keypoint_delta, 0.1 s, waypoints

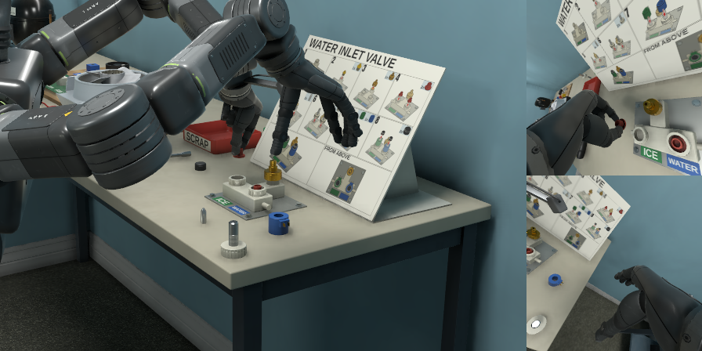R 73 363 1274, 0 100 0, 85 0 52, 96, tips 15 -12 123, 21 106 124, 4 106 125, -13 107 122, -28 104 102. L -43 468 1606, -21 97 9, -36 0 -93, 2, tips 15 -35 124, 17 -60 125, 7 -45 63, -10 -42 56, -22 -42 51. Camera 564, 0 31 95, 100 -1 0

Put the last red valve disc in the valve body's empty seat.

R501499500498500500498501500 L499525473502500504500500495t502491497i501510497m500500500r500499500l501501501
